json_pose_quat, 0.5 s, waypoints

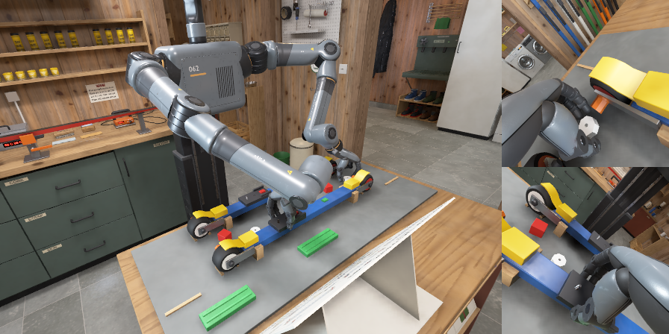R 521 -36 73, -1 2 -100, -100 2 1, 46, tips 16 15 124, 26 77 125, 6 77 125, -14 43 56. L 453 379 30, 0 0 -100, -41 -91 0, 43, tips 17 -17 124, 26 -77 125, 6 -77 125, -13 -40 67. Base. Camera 1001 -462 576, -74 50 -45, 59 81 -6
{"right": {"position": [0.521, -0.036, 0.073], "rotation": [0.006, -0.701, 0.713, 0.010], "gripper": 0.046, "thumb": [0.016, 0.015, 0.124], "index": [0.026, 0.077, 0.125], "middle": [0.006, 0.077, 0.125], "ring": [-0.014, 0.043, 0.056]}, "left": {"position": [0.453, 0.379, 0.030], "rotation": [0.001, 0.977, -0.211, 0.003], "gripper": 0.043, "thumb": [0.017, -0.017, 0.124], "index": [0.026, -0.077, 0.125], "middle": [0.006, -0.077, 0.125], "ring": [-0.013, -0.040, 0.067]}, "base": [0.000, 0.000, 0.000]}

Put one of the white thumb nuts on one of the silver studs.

{"right": {"position": [0.521, -0.037, 0.078], "gripper": 0.033, "thumb": [0.016, 0.014, 0.124], "index": [0.026, 0.078, 0.125], "middle": [0.006, 0.078, 0.125], "ring": [-0.013, 0.043, 0.056]}, "left": {"position": [0.454, 0.378, 0.028], "gripper": 0.022, "thumb": [0.017, -0.030, 0.124], "index": [0.025, -0.065, 0.125], "middle": [0.006, -0.064, 0.125], "ring": [-0.013, -0.039, 0.067]}}
